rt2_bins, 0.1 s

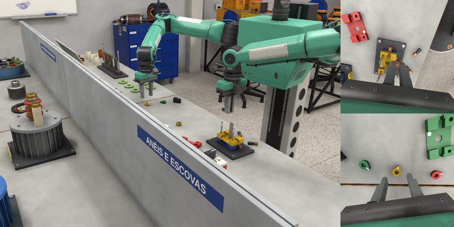R 524 -411 58, 1 0 -100, 100 2 1, 44. L 515 102 138, 1 0 -100, -99 15 -1, 11. Base. Camera 1447 793 622, -61 -68 -40, -74 67 1

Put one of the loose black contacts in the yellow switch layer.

0 128 128 128 128 128 128 152 137 147 132 128 128 128 255 128 128 128
